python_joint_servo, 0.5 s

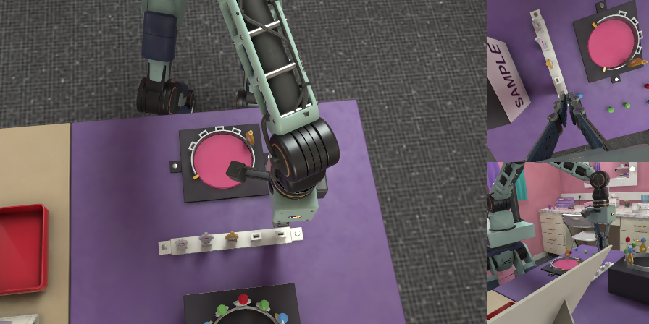R joints -4 48 26 75 -22 61 -68, 600 201 74, 1 1 -100, -98 -19 -1, 6. Torso joints 301. Camera 866 126 947, -38 0 -93, -11 99 4
arm.servo_j([-0.073, 0.841, 0.449, 1.308, -0.378, 1.063, -1.188])
arm.gripper.move(0.006)
torso.move(0.301)

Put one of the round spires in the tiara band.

arm.servo_j([0.061, 0.444, 0.446, 1.809, -0.228, 0.937, -0.962])
arm.gripper.move(0.000)
